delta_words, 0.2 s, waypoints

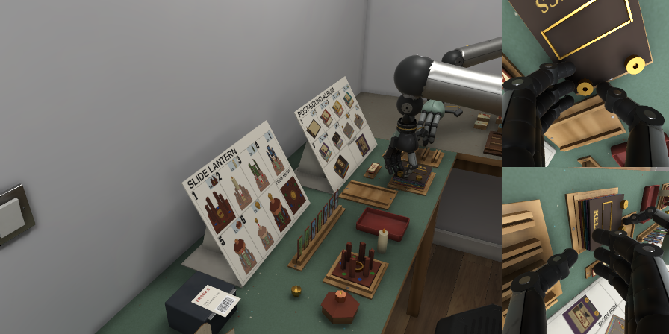R 586 685 1425, -35 71 -61, -35 -71 -62, 18, tips 0 -18 145, 23 16 147, 0 17 146, -23 16 146. L 464 730 1285, 0 100 0, 44 0 -90, 25, tips 0 22 145, 23 -20 147, 0 -20 147, -23 -20 147. Base. Camera 785, -2 47 88, 100 5 0

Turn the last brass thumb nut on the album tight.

R right 0t500500500m500499500r500500500 L left 1 ccw 2 open 1t500501500i500500500m500500500r500501500 B500500500
